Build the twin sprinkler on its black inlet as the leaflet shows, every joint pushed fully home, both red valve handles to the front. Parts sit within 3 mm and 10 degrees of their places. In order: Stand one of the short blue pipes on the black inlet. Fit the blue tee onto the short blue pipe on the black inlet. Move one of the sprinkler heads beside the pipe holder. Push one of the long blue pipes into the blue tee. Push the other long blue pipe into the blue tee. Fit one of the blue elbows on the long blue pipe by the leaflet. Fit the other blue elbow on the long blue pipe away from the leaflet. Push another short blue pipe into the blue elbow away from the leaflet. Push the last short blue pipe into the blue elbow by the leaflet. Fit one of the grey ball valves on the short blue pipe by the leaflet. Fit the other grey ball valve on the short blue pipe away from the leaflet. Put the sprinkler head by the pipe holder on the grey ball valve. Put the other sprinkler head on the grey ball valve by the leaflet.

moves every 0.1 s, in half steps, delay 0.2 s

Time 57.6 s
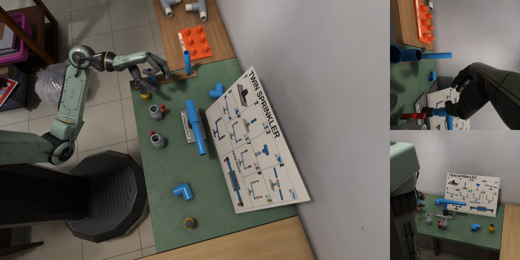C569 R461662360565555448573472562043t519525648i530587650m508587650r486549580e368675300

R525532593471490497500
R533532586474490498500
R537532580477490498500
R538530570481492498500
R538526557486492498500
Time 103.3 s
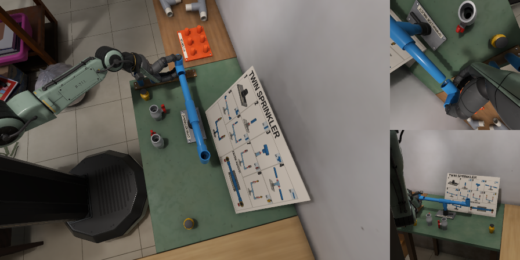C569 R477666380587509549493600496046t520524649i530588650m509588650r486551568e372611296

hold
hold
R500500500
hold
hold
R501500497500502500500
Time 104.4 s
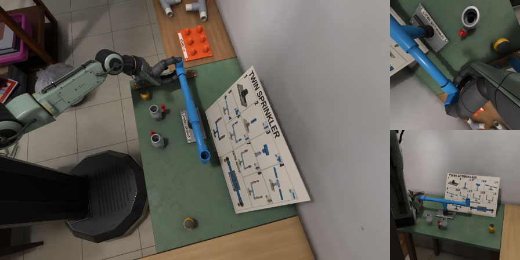C569 R478667378587508548494600495046t520524649i530588650m509588650r486551568e372611295

R501500493
hold
hold
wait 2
R503500492t502523495i499487496m499486495
R505498484500502500500t503533491i499482495m499481493
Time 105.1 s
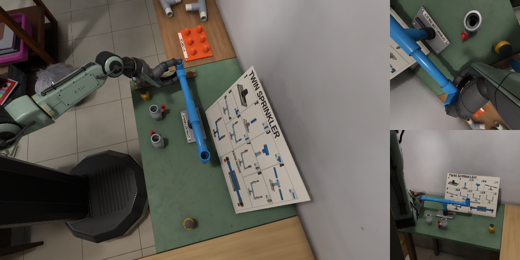C569 R478667376587508549494600495046t520524649i530588650m509588650r486551568e371612293

R506500481
R504500482t503534491i498481496m499481494
R504500482
R506500481500502500500
R507500478
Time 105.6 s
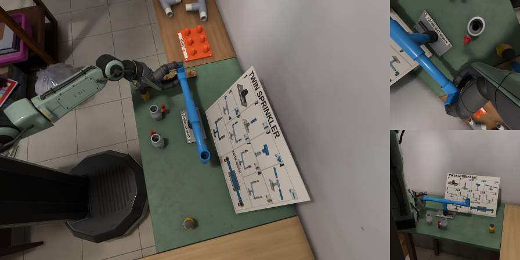C569 R479667373587508548494600495045t519524649i531588650m508588650r486551568e370612292

R508500476
R507500478
R504500482
Rt507534491i499481495m500480493
R504502487
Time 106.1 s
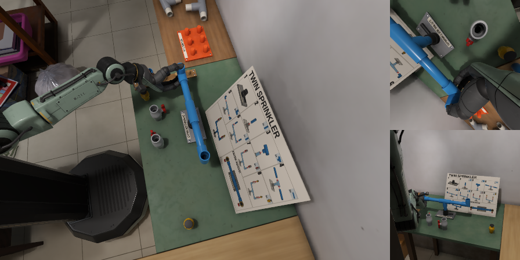C569 R480667370587508548494600496045t517524648i530588650m507588650r486551568e370613290

hold
hold
hold
R499502494t504518497i500490498m500490497
R498502501t501500500i500500501m500499500
Rt500499500i500501500m500501500
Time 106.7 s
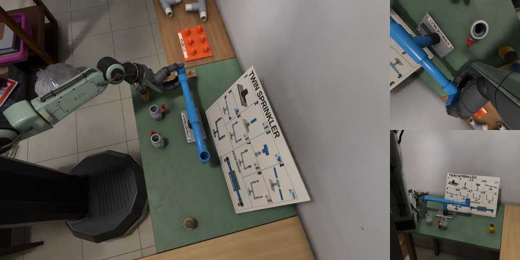C569 R480667370587508548494600496045t517524648i530587650m508588650r486551568e370612290

hold
Rt500499500i500501499m500501500
R499498503m500501500
Rt501496500i500505500m500505500r500500501
Rt502492500i500509500m500509500r500498505
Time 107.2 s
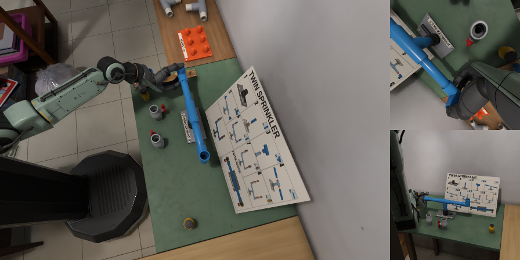C569 R480667370588508547494600495050t516521648i530589650m508590650r486551568e370612291

R500500500t503488500i500512500m500510500r500499506
Rt502490500i500510500m500509500r500499506
Rt501495500i500505500r500499506
Rr500499506
Rr500499504
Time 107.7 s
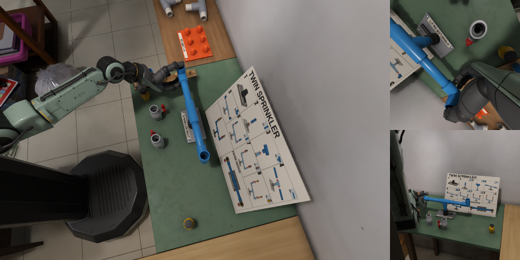C569 R480667371588508547494600495072t519510649i530602650m508601650r486550573e370612291

hold
hold
R480498488t500505500i500496500m500496500r500500501
R459494478501502502500t500508500i500493500m500493500
R450492476501504506500t500511500i500490500m500490500
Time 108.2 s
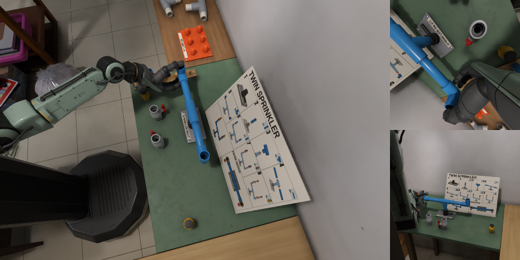C569 R480667371588508547494600495075t519509649i530603650m508603650r487549579e370612291

R451486483504506512500t500511500i500489500m500489500
R459484494506510520500t500502500i500499500m500498499
R467482506507514528500t501512498i500494499m500494498r500500498
R470482511509514531500t500499500i500498500m501498500r500499500
R471484513509514531500t500502500i500495500m500496500
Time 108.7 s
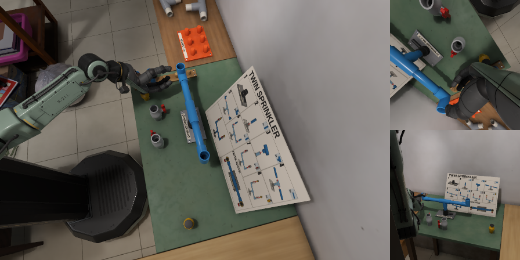C569 R467664366589518542481598499053t519521649i530592650m508592650r487549580e362614284

R471484510508516532500t500502500r500500501
R471484510508516534500t501518497i500492499m500493498r500501497
R472488512510516533500t500501500i500499500m500499500r500501500
R474492511510516533500t500504500i500496500m500497500r500500499
R474494511508516534500t499491502i500503501m500503502r500500502
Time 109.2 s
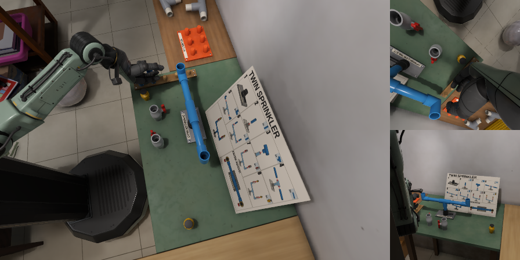C569 R458660368585542532453587512033t520533647i530585649m508585648r487549578e365613287

R474496511508516532500
R476498510508516532500r500500501
R475500508508514534500
R473502509510514533500
R475504508510516533500
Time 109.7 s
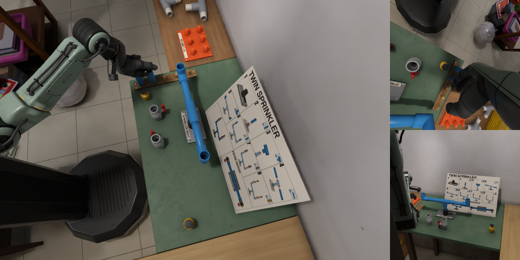C569 R450660371573564524432568527043t519526649i530587650m508587650r487549580e370612291

R475508508508516534500
R475510508508514532500
R475510508508514532500
R475514508508516532500
R475516508510516533500
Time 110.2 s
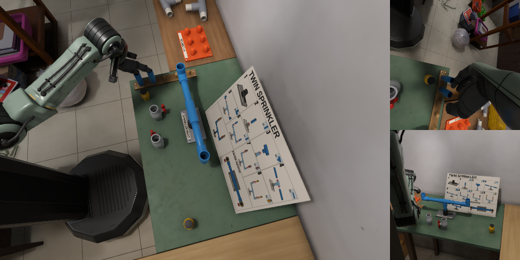C569 R442663373554582521420541543043t519525649i530587650m508587650r487549580e374611294

R474518507510514533500
R476520506509514531500
R479524507508514529500
R481526507507512526500
R485526506506510520500
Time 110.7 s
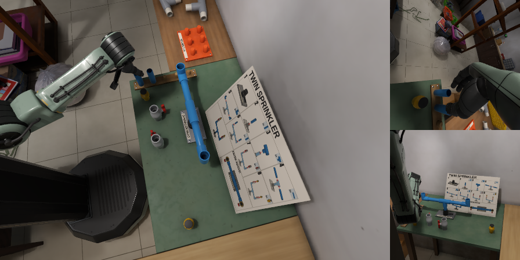C569 R433669375530593523419512558043t519525649i530587650m508587650r487549580e377610294

R493516504504506512500
hold
hold
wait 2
R502512504t500504500i500496500m500496500
R505526509t501507499i500496499m500496499r500500499
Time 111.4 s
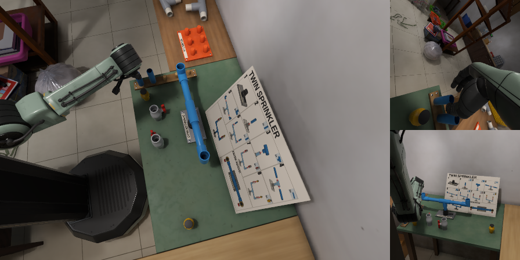C569 R430673376519595524422500563043t519525649i530587650m508587650r487549580e379610295

R507532510t500502500i500498500m500498500r500499500
R508532507t500503500i500498500m500498500
R505528506t500499500i501500500m500499500r500500501
R505520504
R502510504t500499500
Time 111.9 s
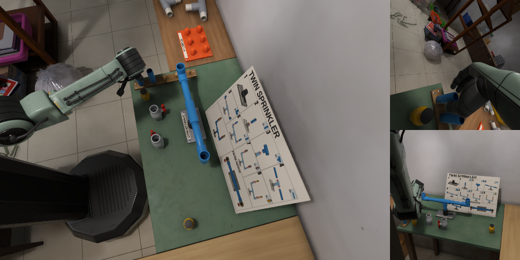C569 R432680378519595524422500563036t520529649i530584650m508584650r487548580e382609297

hold
Ri499500500
hold
Rt500501500i500499500m500498500
Rt500505500i500496500m500495500
hold
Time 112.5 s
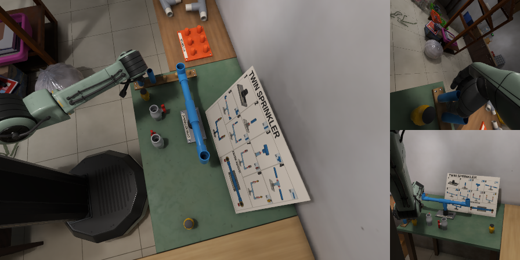C569 R432682379519595524422500563035t519529649i530583650m508583650r487548580e383608298

Rt500504500i500496500m500495500
Rt500504500i500496500m500495500
Rt500504500i500496500m500495500
Rt500504500i500496500m500495500
Rt500499500i500496500m500495500
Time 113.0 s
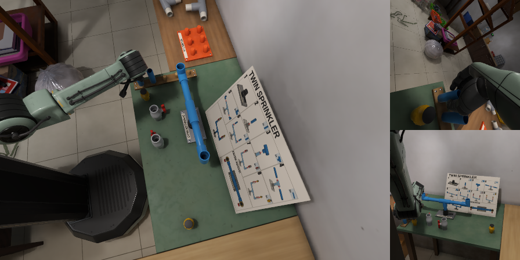C569 R432682379519595524422500563023t520535649i531577650m508576650r487548580e383608298

Rt500503499i500499500m500499499r500500499
Rt501509497i499498499m500497498r500500497
Rt501516495i499496498m500496497r500500496
Rt501516496i499494498m500494497
R500498500r500500496
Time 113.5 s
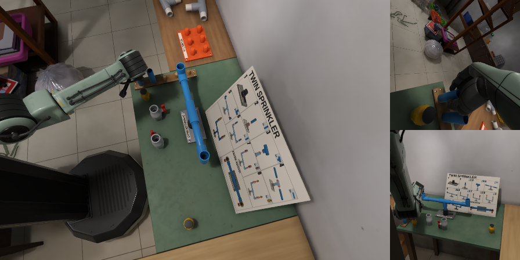C569 R432682379519595524422500563019t520536648i531575650m508573650r487548578e383608298

R500488500t501513497i499493498
R500478500r500500497
R500472500r500501497
R500468500
R500466500r500501497
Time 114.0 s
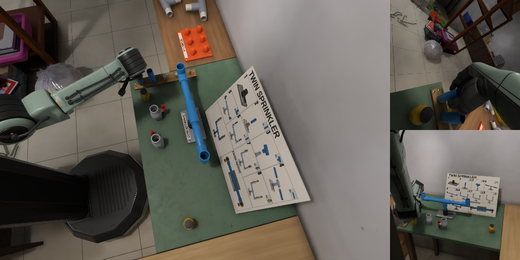C569 R432679379519595524422500563017t520538648i531576650m508573649r487549573e382609297

R502468499
R502480499r500501497
hold
hold
Rr500501499
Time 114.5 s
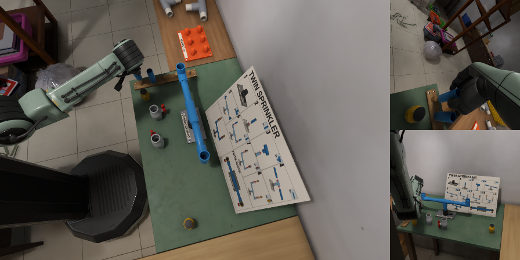C569 R432672379519595524422500563017t520538648i531576650m508573649r487550569e381609297

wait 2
R508478498500504500500
R515454494500508500500
R523440493500512500500
R529434492501516502500
R541426492501518502500
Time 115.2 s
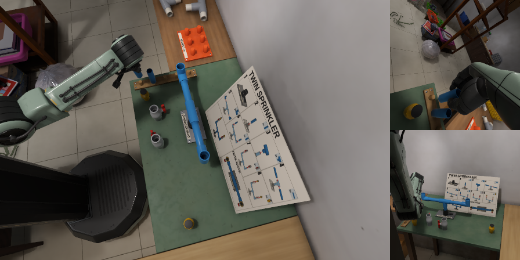C569 R435665378520595523425500566017t520538648i531576650m508573649r486551568e381609296

R552424491501520502500
R561428491499524503500
R569436489499528503500
R579446491499528503500
R586458492499530503500
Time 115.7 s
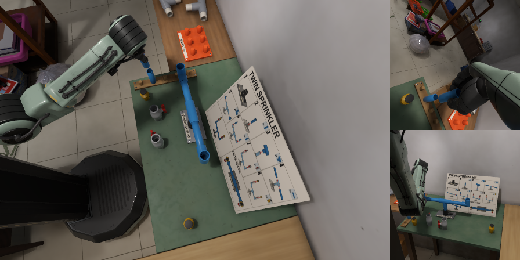C569 R449645375523595520440498580017t520538648i531576650m508573649r486551568e387607297

R588472491500532504500
R584484493498530505500
R577496492497528504500
R563506492499524503500
R542516494499518503500
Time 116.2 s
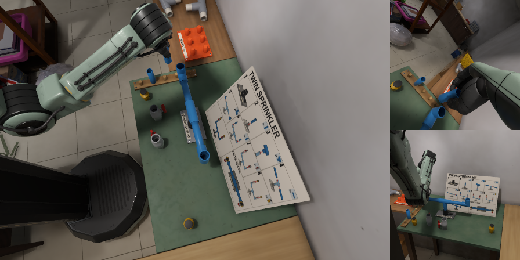C569 R472636373523597512465497594017t520538648i531576650m508573649r486551568e400602300

R523522497500510500500
R509516500
hold
hold
hold
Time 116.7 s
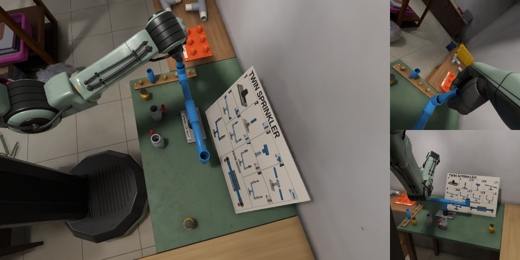C569 R481640371522597509476496597017t520538648i531576650m508573649r486551568e404599300

hold
R500502500
R501506502497500499500
R500510500
R500510500
R500512500t500512496m500494498
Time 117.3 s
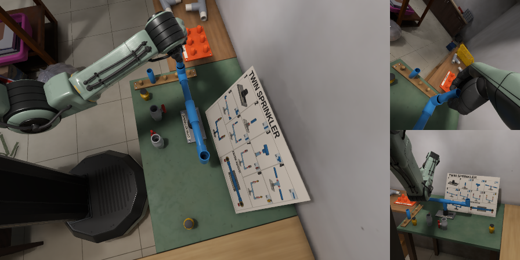C569 R481641371522597508476497597017t520538648i531576650m508573649r486551568e404599301

R500512500
hold
hold
hold
hold
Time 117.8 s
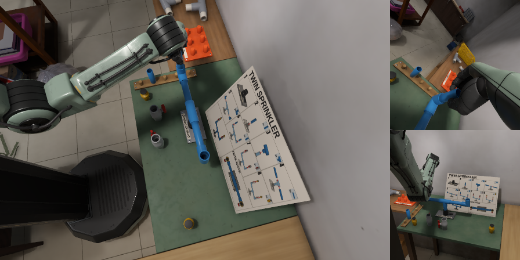C569 R481644372523597508476498597017t520538648i531576650m508573649r486551568e404599301

hold
R500508500t501519494i498489496m499491496
R500514500t501522493i498488496m499490496
R500518500i498487496m499490496
R502518499t502522493
R502520499
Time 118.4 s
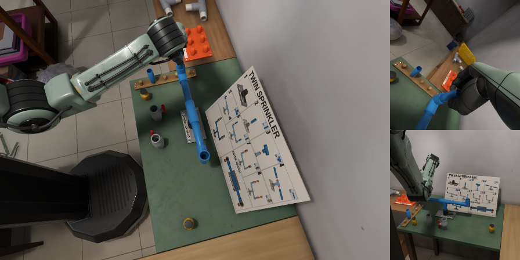C569 R481645372523597508476498597017t519538648i531575649m508572649r486551568e404599301

R502520499
hold
R500512500
hold
hold
